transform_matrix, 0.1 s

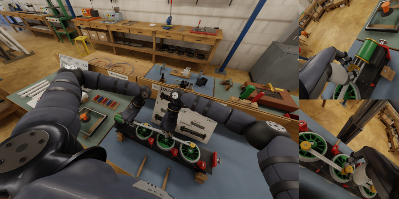R 383 40 179, 0 -1 -100, -100 -6 0, 13, tips 4 34 122, 24 56 123, 6 66 125, -10 40 59, -21 39 53. L 349 281 179, 0 0 -100, 87 -48 0, 12, tips 27 -34 123, 25 -64 125, 5 -57 123, -10 -40 59, -21 -39 54. Base. Camera 122 31 720, 60 30 -74, 45 -89 0
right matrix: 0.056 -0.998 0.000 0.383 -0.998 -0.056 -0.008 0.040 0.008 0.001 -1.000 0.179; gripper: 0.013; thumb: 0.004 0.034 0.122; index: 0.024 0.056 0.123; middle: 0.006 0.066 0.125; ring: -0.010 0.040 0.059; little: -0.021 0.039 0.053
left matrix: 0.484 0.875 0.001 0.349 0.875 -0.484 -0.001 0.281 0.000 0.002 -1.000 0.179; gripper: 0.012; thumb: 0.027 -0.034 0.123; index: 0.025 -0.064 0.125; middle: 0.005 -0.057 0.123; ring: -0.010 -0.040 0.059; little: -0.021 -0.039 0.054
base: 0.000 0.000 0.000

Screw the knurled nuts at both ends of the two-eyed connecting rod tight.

right matrix: 0.036 -0.999 0.000 0.381 -0.999 -0.036 -0.004 0.045 0.004 0.000 -1.000 0.180; gripper: 0.000; thumb: 0.023 0.066 0.108; index: 0.021 0.048 0.120; middle: 0.005 0.045 0.116; ring: -0.010 0.040 0.058; little: -0.021 0.040 0.052
left matrix: 0.510 0.860 0.001 0.348 0.860 -0.510 -0.004 0.284 -0.002 0.003 -1.000 0.180; gripper: 0.000; thumb: 0.015 -0.065 0.107; index: 0.021 -0.042 0.117; middle: 0.005 -0.047 0.118; ring: -0.010 -0.041 0.058; little: -0.021 -0.040 0.052
base: 0.000 0.000 0.001
